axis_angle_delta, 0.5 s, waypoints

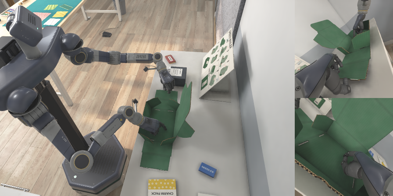R 555 -14 5, 7 3 -100, 99 13 8, 0, tips 33 78 94, 29 109 122, 5 40 63, -10 37 59, -22 38 55. L 587 282 17, 22 -34 -91, -48 77 -41, 23, tips 16 -20 106, 17 -72 108, 7 -44 74, -10 -40 66, -21 -39 60. Base. Camera 726 -608 973, -20 64 -74, 97 21 -8

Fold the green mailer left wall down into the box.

right position: -0.6 0.0 -1.8; rotation: -0.35 0.88 0.32 4.7; thumb: 0.0 0.0 0.0; index: 0.1 -1.9 0.4; middle: 0.0 0.1 0.1; ring: 0.0 0.0 0.0; little: 0.0 0.0 -0.1
left position: 0.0 -2.1 2.3; rotation: -0.75 0.49 -0.45 0.4; gripper: 0.7; thumb: 0.6 -0.7 -0.1; index: 0.0 0.0 0.0; middle: 0.0 0.0 0.0; ring: 0.0 0.0 0.0; little: -0.1 0.0 -0.1
base: 0.0 0.0 0.0
